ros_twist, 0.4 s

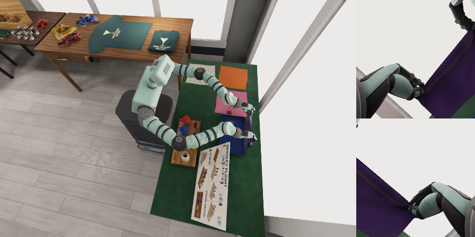R 831 -239 159, 54 -4 -84, 84 -8 54, 0, tips 14 34 103, 17 45 105, 4 46 104. L 828 -46 158, 54 -5 -84, -83 8 -55, 0, tips 14 -31 104, 22 -40 105, 4 -39 105. Base. Camera 517 -686 1129, -16 46 -87, 98 21 -6

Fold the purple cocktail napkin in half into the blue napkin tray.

right_twist: {linear: {x: 0.006, y: -0.001, z: -0.010}, angular: {x: 0.00, y: 0.00, z: 0.00}}
right_gripper: {position: 0.000}
right_thumb: {thumb_x: 0.000, thumb_y: 0.000, thumb_z: 0.000}
right_index: {index_x: 0.000, index_y: 0.000, index_z: 0.000}
right_middle: {middle_x: 0.000, middle_y: 0.000, middle_z: 0.000}
left_twist: {linear: {x: 0.005, y: 0.001, z: -0.009}, angular: {x: 0.00, y: 0.00, z: 0.00}}
left_gripper: {position: 0.000}
left_thumb: {thumb_x: 0.000, thumb_y: 0.000, thumb_z: 0.000}
left_index: {index_x: 0.000, index_y: 0.000, index_z: 0.000}
left_middle: {middle_x: 0.000, middle_y: 0.000, middle_z: 0.000}
cmd_vel: {linear: {x: 0.000, y: 0.000}, angular: {z: 0.000}}
